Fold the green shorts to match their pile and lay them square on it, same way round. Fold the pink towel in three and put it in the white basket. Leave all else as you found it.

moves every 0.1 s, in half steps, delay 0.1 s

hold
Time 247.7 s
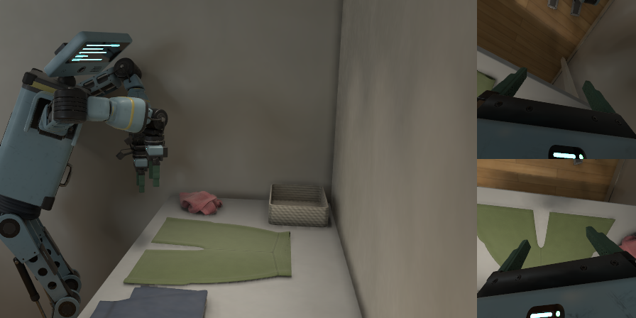C512 R431625729499600500476500597110e377555676 L404656828499600499475501597110e385538870

Le503506511
Le506512522
Le509518529
hold
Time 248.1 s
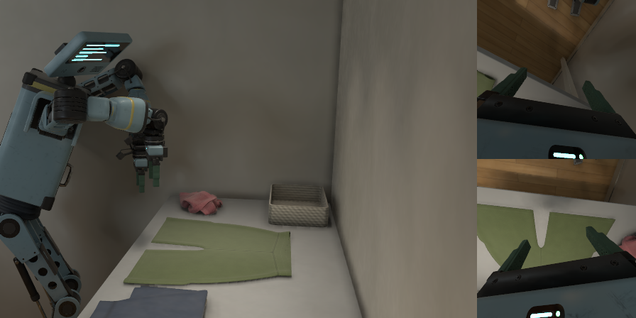C512 R431624729499600500476500597110e377555676 L404656828499600499475501597110e386541874

hold
hold
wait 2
B501497499
B501493497
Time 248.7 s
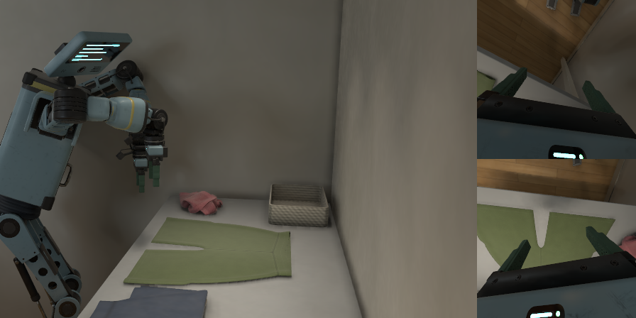C512 R431624729499600500476500597110e377555676 L404656827499600499475501597110e386541874

B502490495
B502487493
B503484492
B503480491
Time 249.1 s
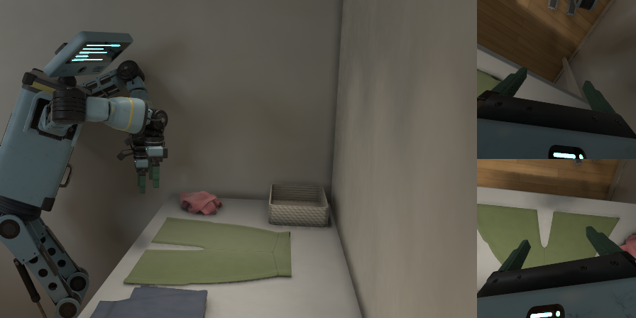C512 R432625723499600500477500597110e377555670 L406656822499600499477501597110e390541868

B504477490
B505475488
B505473486
B505470485
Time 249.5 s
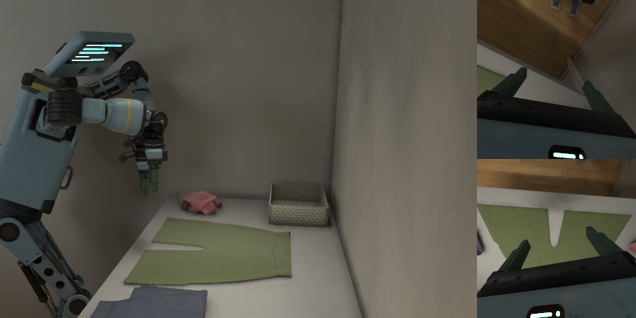C512 R433625710499600500480500598110e376555658 L411656810499600499480501598110e396541855

B505468485
B506466484
B506464483
B506463482
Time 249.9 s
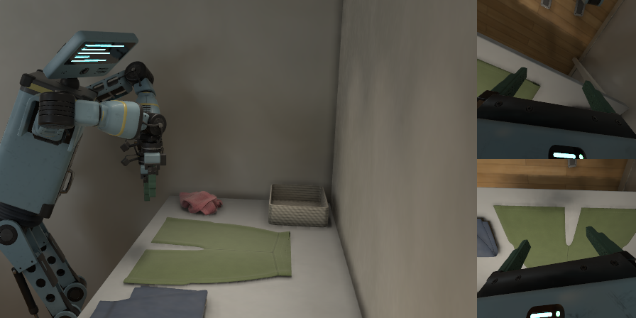C512 R434625691499600500485500599110e375555642 L416656792499600499484501599110e404541838

B506462482
B507461482
B507460481
B507460481
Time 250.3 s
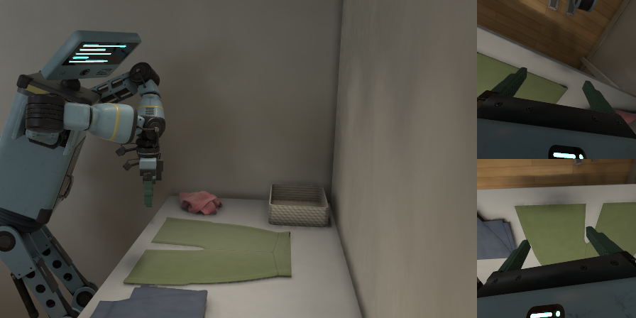C512 R434624669499600500490500600110e373555623 L422656771499600499490501599110e413541817

B507460481
B506461481
B506461481
B506462482
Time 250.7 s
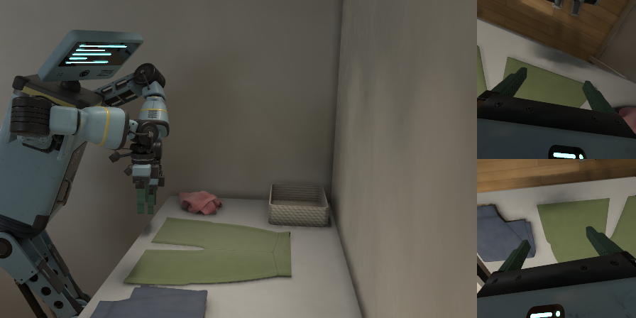C512 R433625647499600500496500600110e369555604 L427656749499600499496501600110e420541796

B506463482
B506465483
B506467484
B506469485
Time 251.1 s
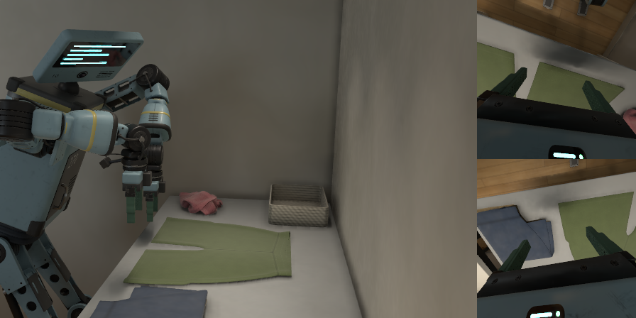C512 R431625626499600500501500600110e364555588 L430656729499600500501500600110e425541776

B505471486
B505473487
B504475488
B504478490
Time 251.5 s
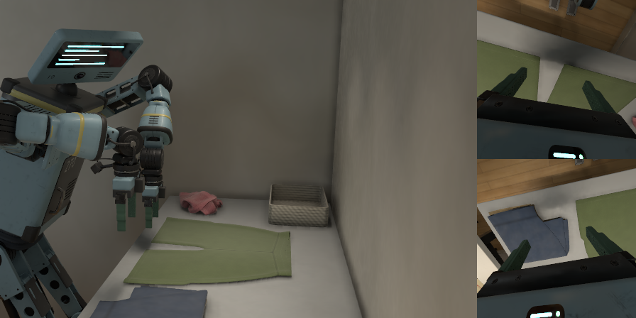C512 R428625609499600500506500600110e361555575 L432656711499600500505500600110e429541761

B503481491
B503485493
B502488494
L499500502 B502491496
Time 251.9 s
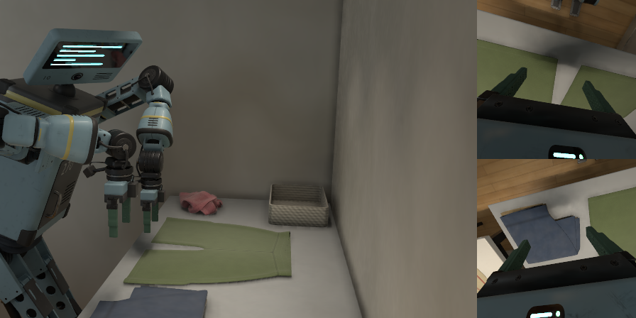C512 R427625600499600500508500600110e358555568 L432656703499600500507500600110e431541752

B501495497
hold
hold
hold
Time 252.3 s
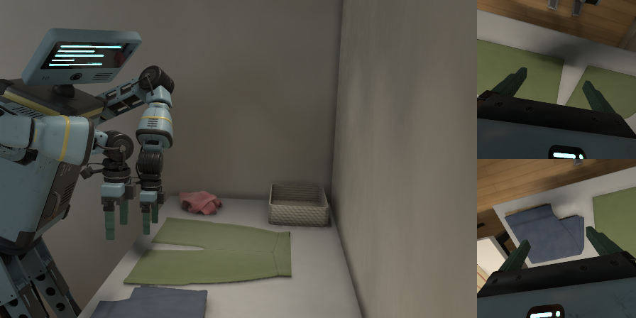C512 R426625598499600500509500600110e358555566 L432656700499600500508501600110e431541750

hold
hold
hold
B500498503
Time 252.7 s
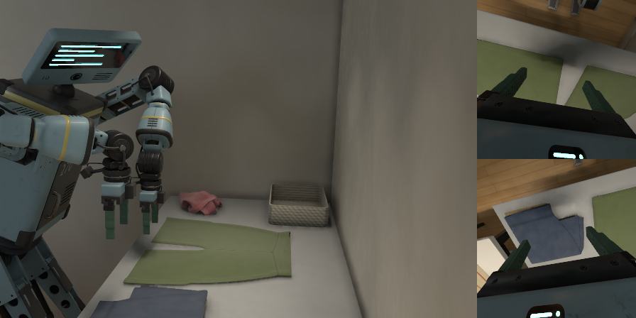C512 R426625598499600500509500600110e358555566 L432656700499600500508501600110e431541750

B500495507
B501490512
B502486517
B502482522
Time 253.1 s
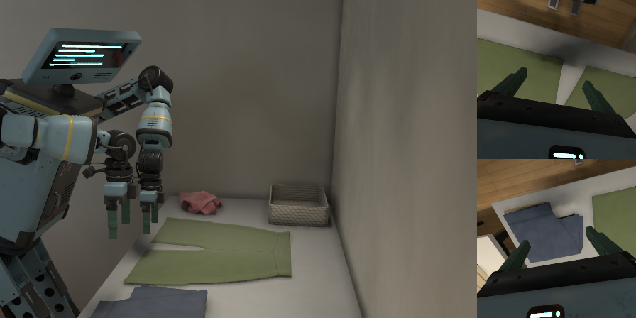C512 R429624598499600500506500600110e362555563 L432656700499600499506501600110e430541749

B502479527
B502476531
B503473534
B503470538
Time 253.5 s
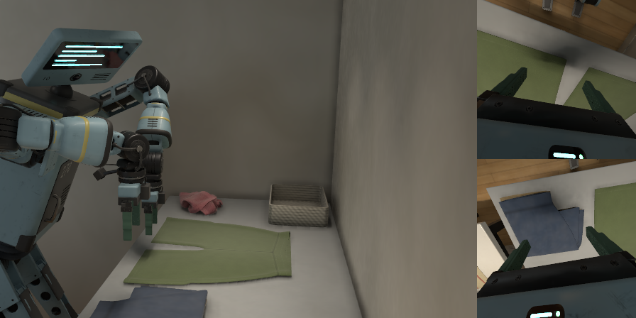C512 R438624596499600500498500600110e376554555 L433656698499600499497501600110e426541747

B504467541
B504465544
B504464546
B504463547
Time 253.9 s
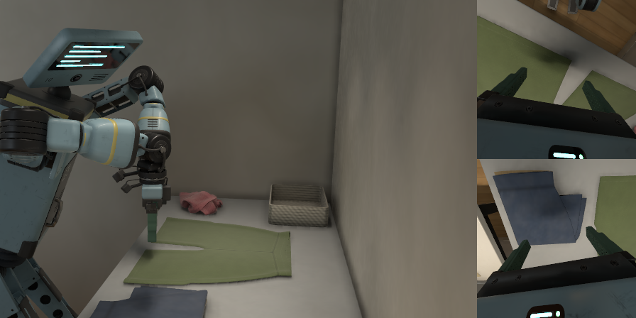C512 R453625594499600500485500599110e396554546 L435656695499600499485501599110e421541743

B505462548
B505461549
B505461549
B505462549
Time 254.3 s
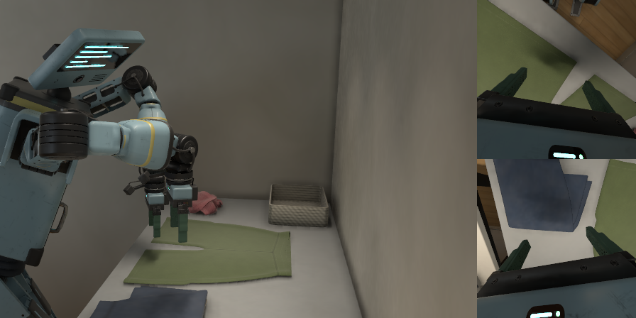C512 R469625595499600500471500596110e421554539 L437656692500600499470501596110e417541737

B504463547
B504464545
B504465543
B504468541
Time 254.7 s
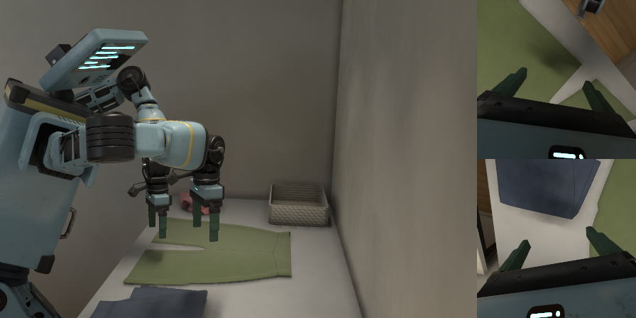C512 R485624598499600500458500591110e444554536 L440656690500600499457501590110e413541731

B503471538
B503473534
B503476530
B502480525
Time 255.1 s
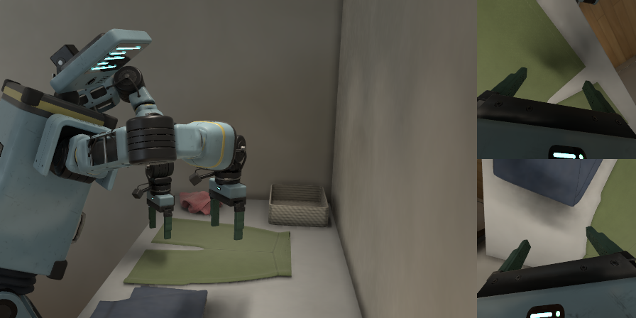C512 R497625602499600500448500586110e463554536 L442656688500600499448501585110e411541727

B501484521
B501487516
B501491512
B501495507
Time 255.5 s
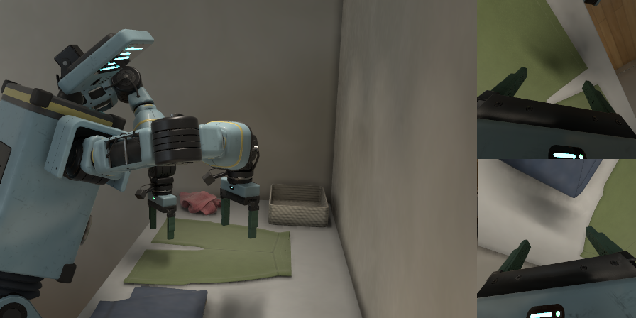C512 R503625604499600500443500582110e471555536 L443656687500600499443501582110e410541725

hold
hold
hold
hold
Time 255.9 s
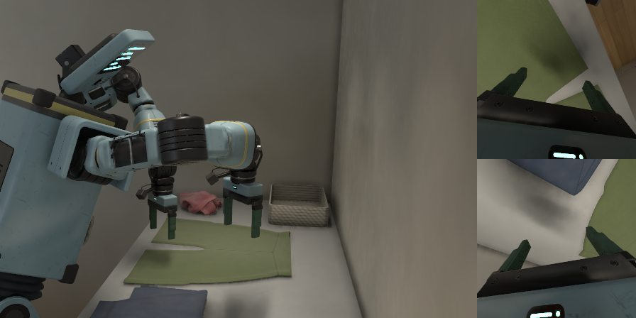C512 R504625605499600500443500582110e472555537 L443656687500600499442501582110e410541725

hold
hold
hold
hold
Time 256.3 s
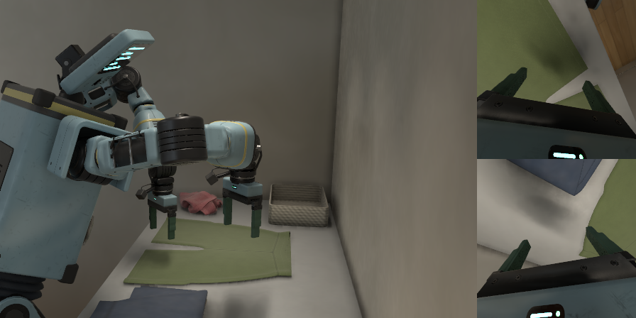C512 R504625605499600500443500582110e472555536 L443656687500600499442501582110e410541725

hold
R503502497500502500500
R508504494501506498500
R511504489502510499500
R514506485503512497500e493514488
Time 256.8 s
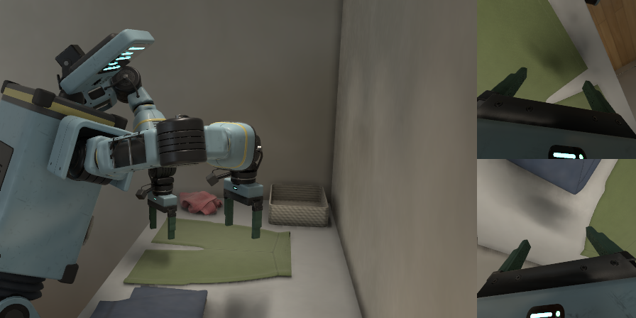C512 R506625603500600501447499585110e472556535 L443656687500600499442501582110e410541725

R517508482503514497500e491512487
R522510481505516497500e491514487
R524514480505518497500
R525518478505520495500
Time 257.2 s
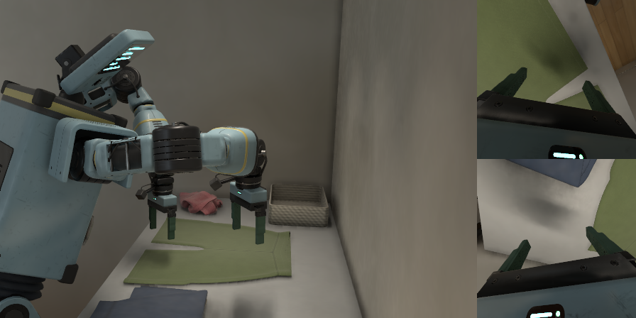C512 R510627600503600503456498590110e470560532 L443656687500600499442501582110e410541725

R525524478505522497500e492534483
R526526480507524498500e493530488
R526530482507524498500e493536488
R525536486507524498500e496546491
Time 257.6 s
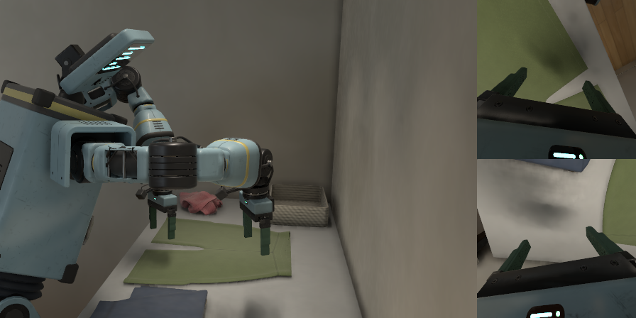C512 R515633595505600508472494596110e468568529 L443656687500600499442501582110e410541725

R525538490507524498500e497546495
R524542496506524500500e502552499
R524546504506522500500e503558503
R524550513506520500500e510556509 Le499500502
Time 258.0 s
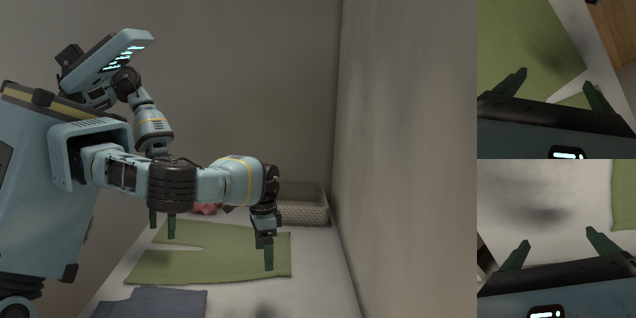C512 R520642594507599511490490599110e468580528 L443656687500600499442501582110e410541725

R523548523505520497500e514550516
R522548533504518499500e517550521
R517550544504514499500e523550531
R517546552504512499500e526546536
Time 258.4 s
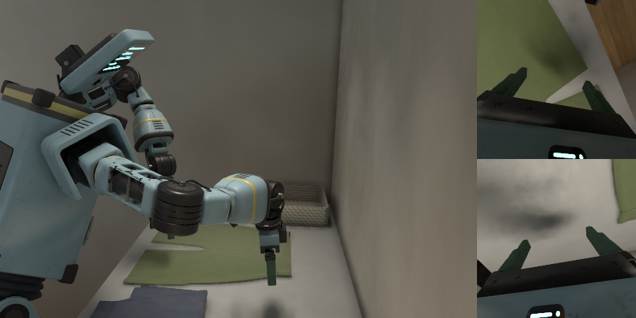C512 R525653601510599514502486599110e472591533 L443656687500600499442501582110e410541724

R514542562502510499500e532540544
R510538571502508501500e536532551
R508530579502506501500e537526555
R505524582501504498500e536520559
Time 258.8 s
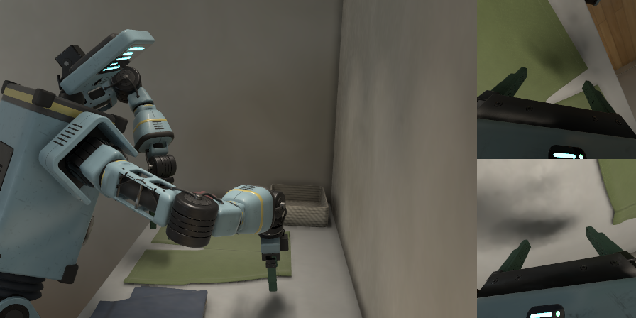C512 R527661616510598515508484598110e480598544 L443656687500600499442501582110e410541724

R500520583499502498500e537514564
R500512585497502497500e538504566
R499508581495500497500e538498568
R502498577494498492500e534490567
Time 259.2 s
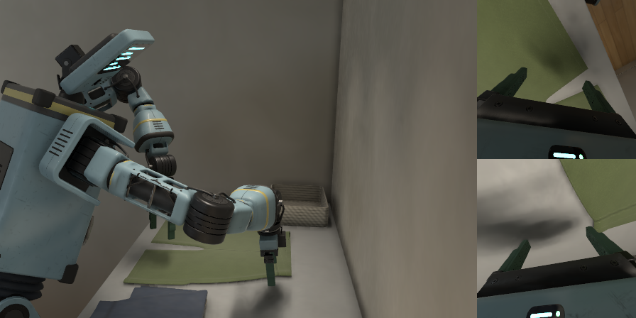C512 R527664634513598512509487599110e488600558 L443656687500600499442501582110e410541725

R504492571494500490500e530482566
R505490566492500490500e527476563
R510486556493498488500e523472560
R513480551493498486500e520468557
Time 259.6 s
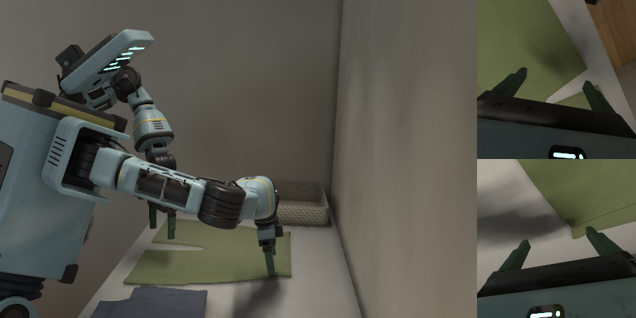C512 R529662648520598507507491599110e494595572 L443656687500600499442501582110e410541724

R515478543492500485500e517466552
R514478539492500485500e514466549
R516476531493500486500e511468542
R517472527495500486500e509466538
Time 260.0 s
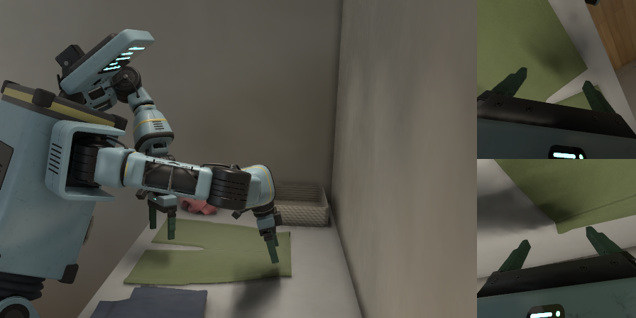C512 R532657656531595502506496600110e497587582 L443656687500600499442501582110e410541724

R515478521495502486500e506472533
R516476519495502486500e503474528
R513482514494500490500e502478523
R510486509496500493500e502482517
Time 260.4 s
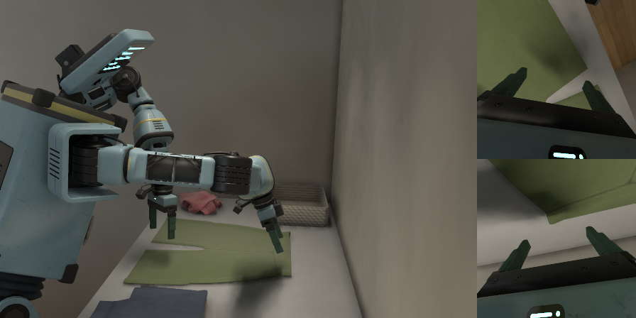C512 R536652660539592498507499600110e498582588 L443656687500600499442501582110e410541724

R507490506500500494500e501488511
R505492503499500496500
hold
R500500500500500500500
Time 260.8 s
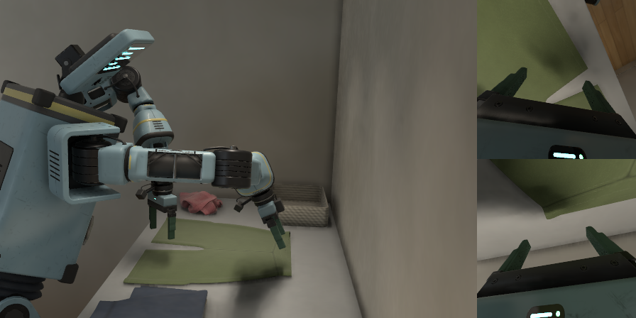C512 R537651661542591497507500600110e498580590 L443656687500600499442501582110e410541724

hold
hold
R500508500500500500493 L490502462502512501490e509514496
R501516498502500501485 L480504426502524501480e520536495
R501520496 L476506413502528501500e525546490
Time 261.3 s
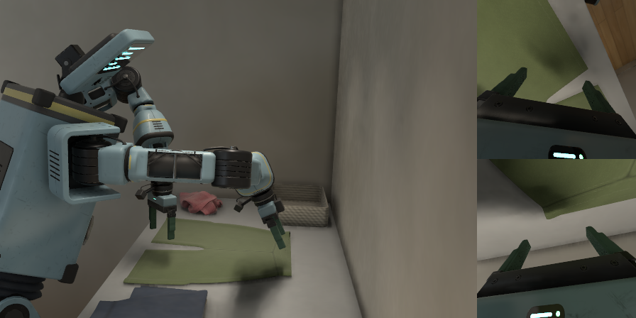C512 R537652661542591497507500600099e498581590 L442656682500600500447500585102e412544724

R502520494502500499493 L479506418504528501486e527546483
R501520496502500499500 L479506424504530501500e526552482
R501518496504500501493 L482508429502530501490e524552481
R502516499 L482508435502528501500e522554479
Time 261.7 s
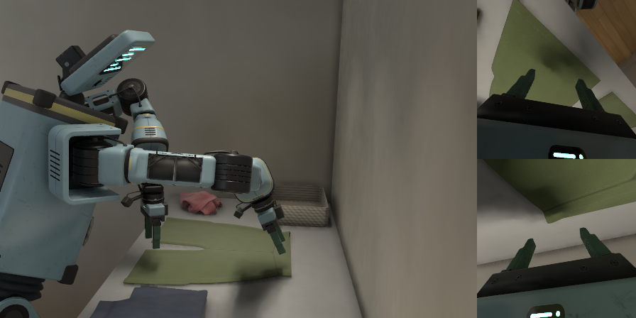C512 R537656660543591499507498600082e497582589 L437657665500600502467498594073e418555720

R501522496502500501500 L483512441501526502500e521562485
R501514498 L491508464501518502500e512568507
L499500487500506500500e501564525
Le497564532
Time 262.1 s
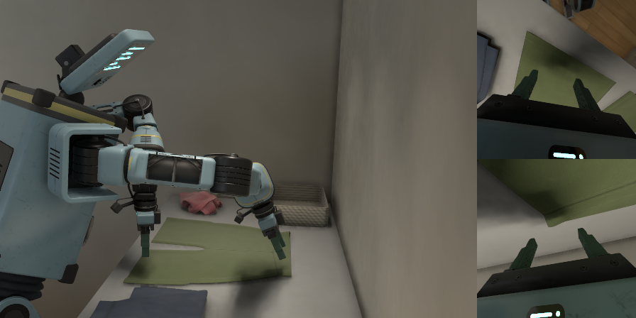C512 R537659659542591500507496600081e497584588 L435658655499600504482496598070e421569720

Le494566529
Le493568525
L501498498e490564520
Le490570516
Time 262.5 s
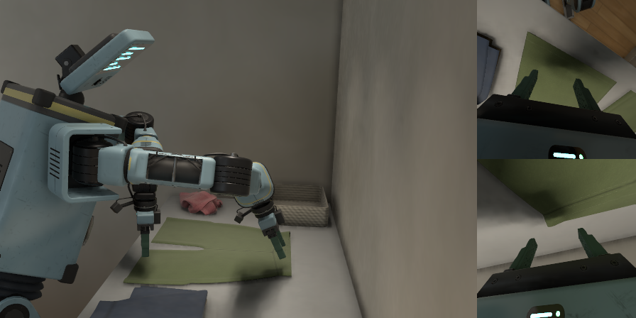C512 R537659660542591500507496600081e498584588 L435658655499600503481497598070e419583726

R500498500500500500493 L501500498500502500495e487568511
R501506498 L495504486500504500500e496552493
R501514498502500501486 L490510466502508499492e508528469
R501520496 L488516453502510499500
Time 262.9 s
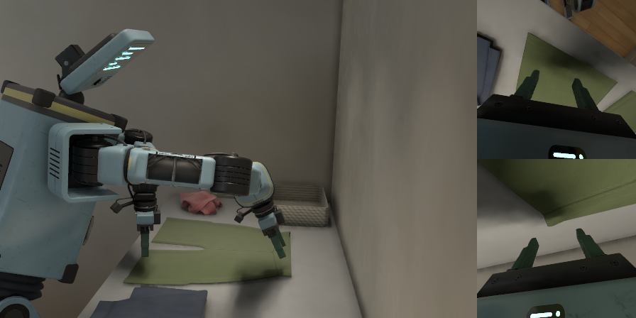C512 R537660660542591500507496600068e497585588 L434659653499600503483497598061e418594724

R503516495502500499492 L488518453502512501495
R501520496502500499500 L488522460502512501500
R501520498 L489524464502512501500
R501514498 L493518473502508501500e501520471
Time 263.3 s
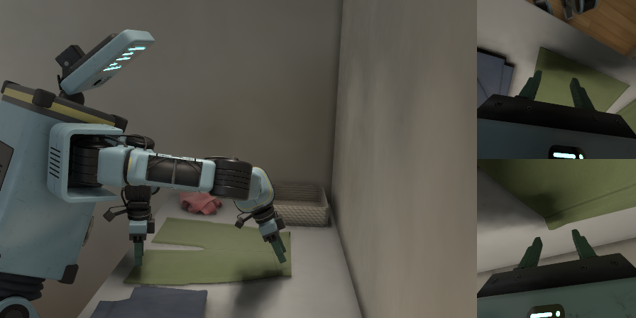C512 R537664659542591502507495600059e497587587 L432663644500600505491495599056e421596715

R500506500502500501500 Le495530488
Le489536501
R498502499500500500493 L499504498500502500496e487540501
R501506498 L497512487501506498500e489540487
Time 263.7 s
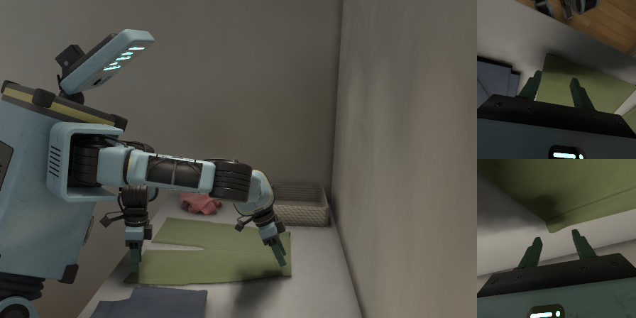C512 R538665659542591503507494600056e497587587 L431665641499600506494494600054e419603714

R501514496502500501500 L494522482502508499500e495530480
R501512498 L495516486502506501500
hold
hold
